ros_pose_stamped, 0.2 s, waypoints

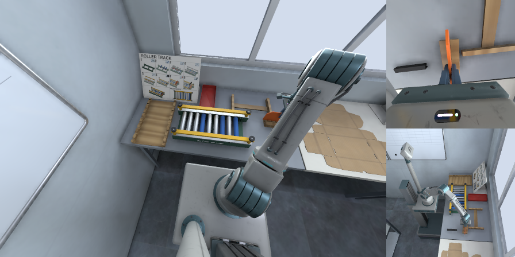R 546 -310 97, 1 0 -100, 100 -4 1, 5. Base. Camera -8 159 733, 52 7 -85, 14 -99 0
pose: {position: {x: 0.5456, y: -0.3096, z: 0.0971}, orientation: {x: 0.723, y: 0.691, z: 0.002, w: 0.003}}
gripper: {position: 0.0046}
base: {forward: 0.0000, left: 0.0000, turn_left: 0.000}

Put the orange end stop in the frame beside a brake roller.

pose: {position: {x: 0.5445, y: -0.3078, z: 0.1410}, orientation: {x: 0.726, y: 0.688, z: 0.002, w: 0.003}}
gripper: {position: 0.0003}
